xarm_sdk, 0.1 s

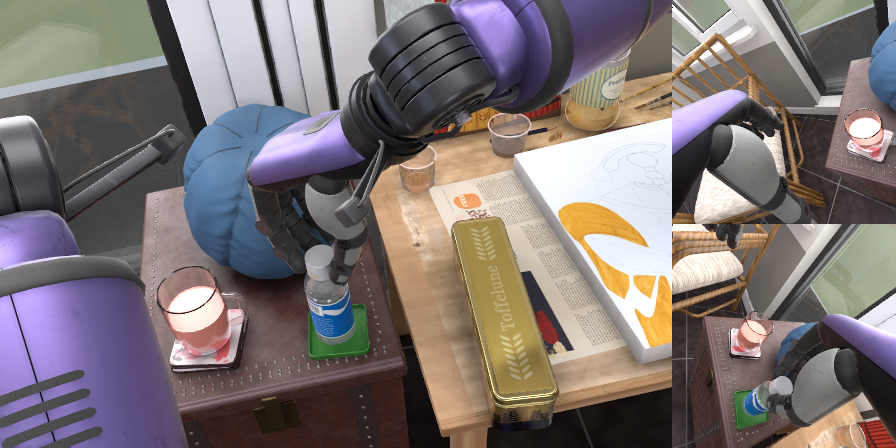R 789 -50 708, 2 0 -100, 100 0 2, 29, tips 26 53 217, 37 108 220, 7 107 219, -22 102 213, -48 106 191. L 899 228 782, 0 0 -100, -100 0 0, 168, tips 26 18 216, 37 -182 218, 7 -183 219, -22 -184 213, -49 -181 180. Camera 384 345 1305, 49 -53 -69, -81 -58 -13
right.set_servo_cartesian([789.0, -49.6, 708.1, 179.1, -0.2, 89.8])
right.set_gripper_position(144)
right.move_thumb(26.5, 52.8, 217.5)
right.move_index(37.4, 108.1, 219.6)
right.move_middle(6.9, 106.9, 219.2)
right.move_ring(-21.6, 102.5, 212.8)
right.move_little(-48.0, 106.0, 191.1)
left.set_servo_cartesian([898.9, 228.2, 781.7, 179.9, 0.0, -89.9])
left.set_gripper_position(850)
left.move_thumb(26.2, 18.5, 216.2)
left.move_index(36.9, -182.4, 218.3)
left.move_middle(7.0, -182.9, 219.3)
left.move_ring(-22.0, -184.0, 212.7)
left.move_little(-49.2, -180.7, 180.0)

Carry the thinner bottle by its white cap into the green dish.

right.set_servo_cartesian([788.8, -49.2, 706.1, 179.0, -0.2, 89.8])
right.set_gripper_position(71)
right.move_thumb(29.7, 73.8, 212.1)
right.move_index(36.3, 93.5, 214.9)
right.move_middle(7.6, 100.4, 216.4)
right.move_ring(-21.6, 103.0, 212.8)
left.set_servo_cartesian([898.9, 228.2, 781.8, 179.9, 0.0, -89.9])
